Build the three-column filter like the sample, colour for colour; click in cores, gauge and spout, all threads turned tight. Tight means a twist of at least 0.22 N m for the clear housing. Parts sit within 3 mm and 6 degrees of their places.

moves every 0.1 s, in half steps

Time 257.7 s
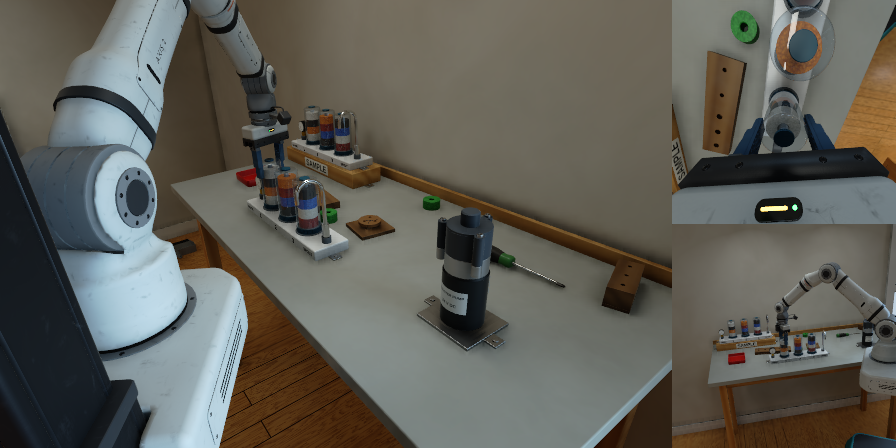C526 R451586507500600501427500432057e441475431

R500498500497608499500
R500498500497608499500
R500498500497608499500
R500498500497608499500
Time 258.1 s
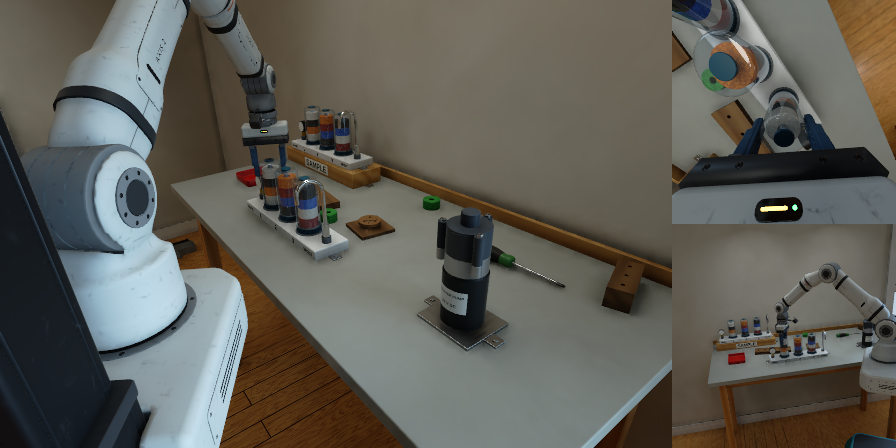C526 R451587507500600501400500504057e441475431

R500498500497608499500
R500498500497610499500
R500498500498610501500
R500498500498608501500
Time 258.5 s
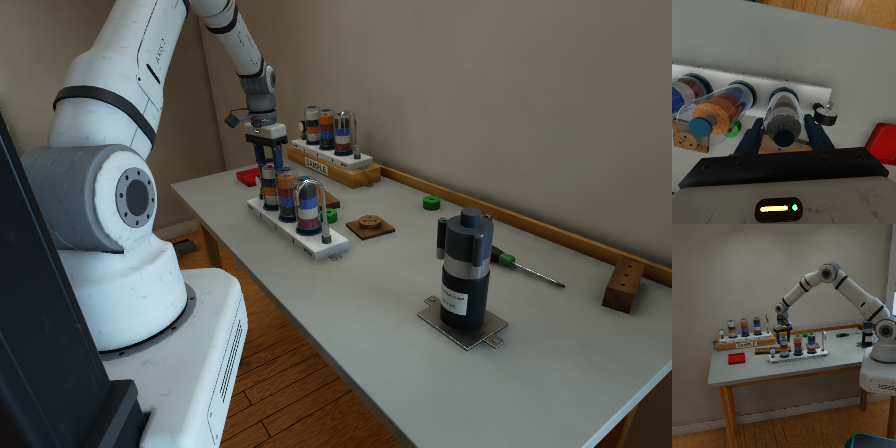C526 R452587507500600501433500574057e441475431

R500498500498608501500
R500498500498608501500
R500498500498608501500
R500498500498608501500
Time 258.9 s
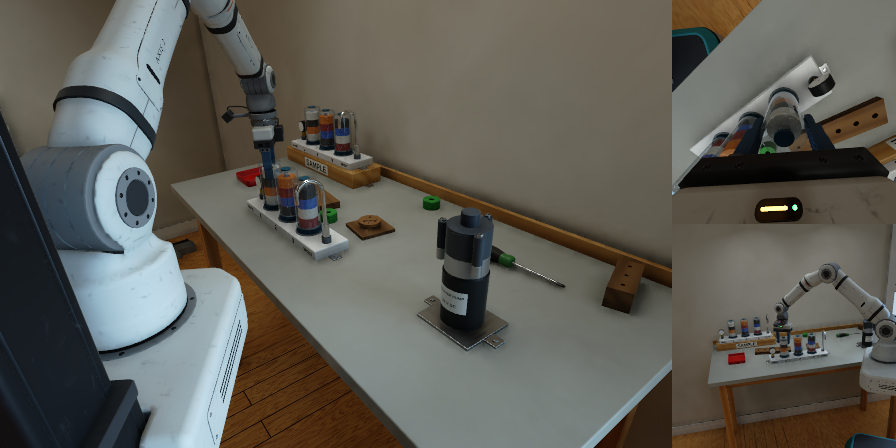C526 R452587507501600501506499600057e440475431

R500498500498608501500
R500498500498608501500
R500498500498608501500
R500498500498610501500
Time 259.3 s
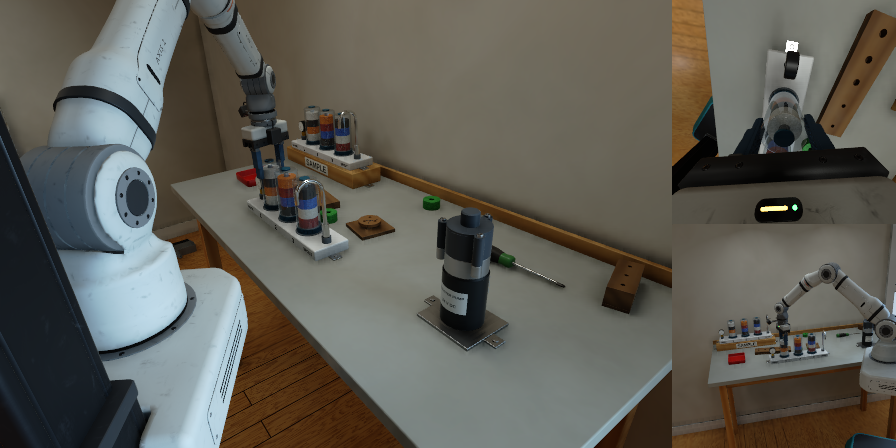C526 R452587507501600500574499567057e440475431

R500498500498610501500
R500498500500604500504
R500498500500570500500
R501498497500532500500
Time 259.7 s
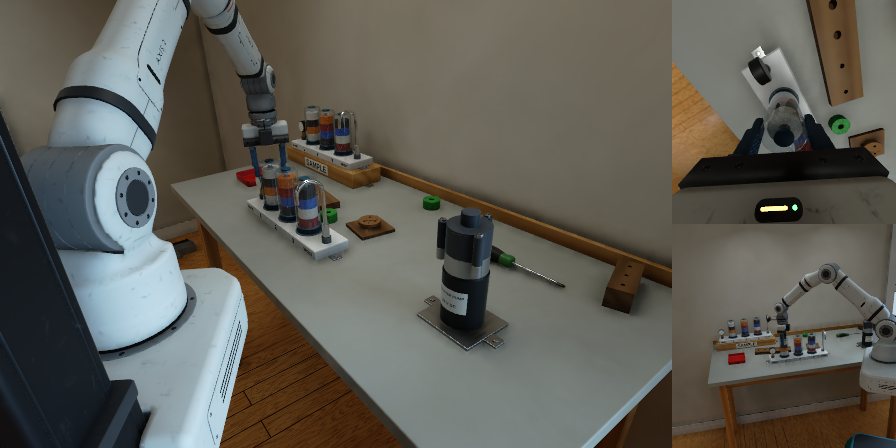C526 R451587507500600500599500516058e440476431

hold
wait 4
R500500500500504500512
hold
hold
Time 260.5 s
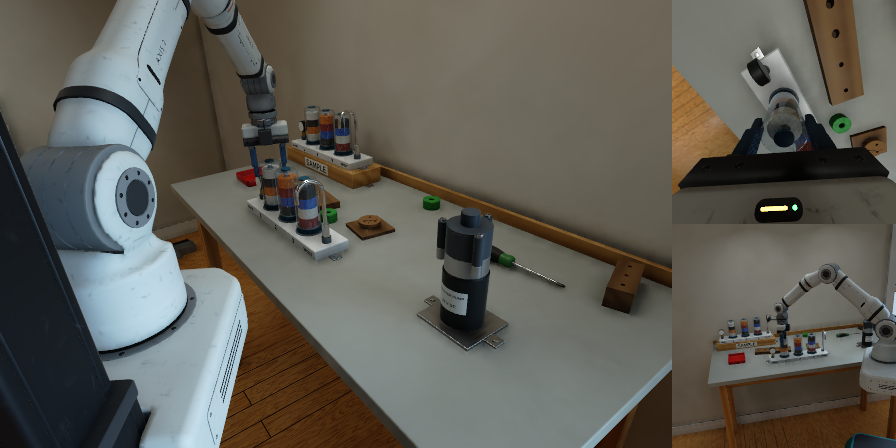C526 R451587507500600500599500515064e441476431

hold
hold
hold
R499494498
R499474498
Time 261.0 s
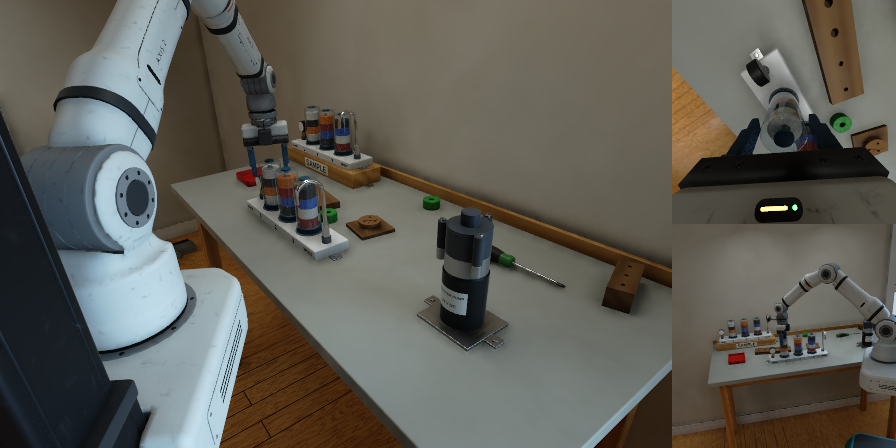C526 R451586507500600500599500514070e440476431

R499450498
R500428496
R499416489500500500530
R496414473
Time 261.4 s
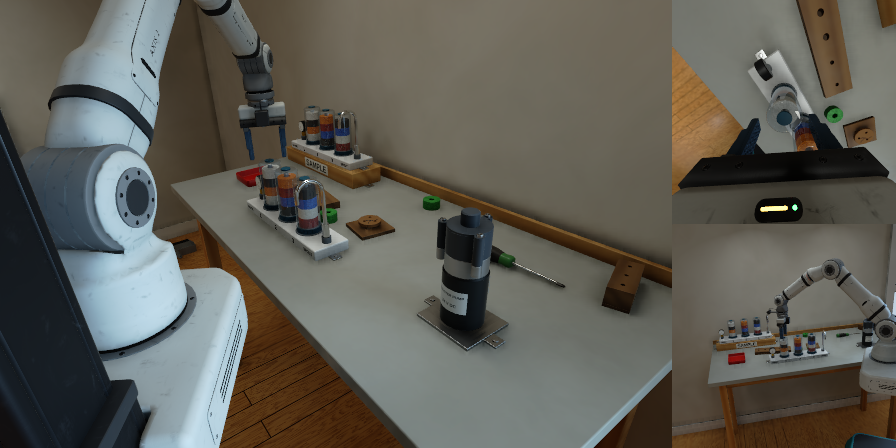C526 R451573506500600500599500514070e440469425

R493420455
R491428442
R492434440
R494446448
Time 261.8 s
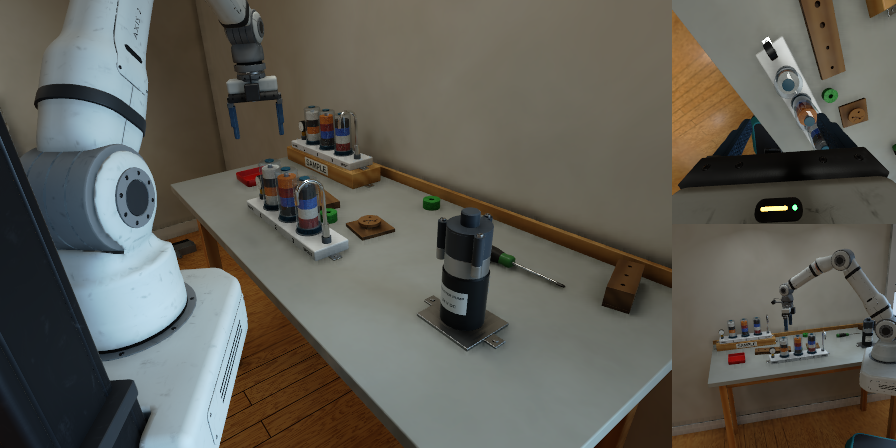C526 R450557495501600500599499514098e438458412

R495460460
R497480479
R498494492
R500500500
